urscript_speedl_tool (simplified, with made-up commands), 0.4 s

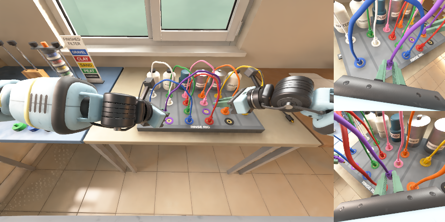R 214 323 336, -50 67 55, 74 0 68, 16. L -10 327 287, 47 68 56, 76 2 -65, 16. Base. Head 0 48. Camera 434, 0 74 67, 100 0 0

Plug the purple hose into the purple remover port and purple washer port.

right: speedl(in_tool([-0.006, 0.002, 0.062, 0.00, 0.00, 0.00]), a=5)
right: rq_move(254)
left: speedl(in_tool([0.001, 0.000, 0.051, 0.00, 0.00, 0.00]), a=5)
left: rq_move(255)
set_base([0.000, 0.000, 0.000])
set_head([0.00, 0.00])
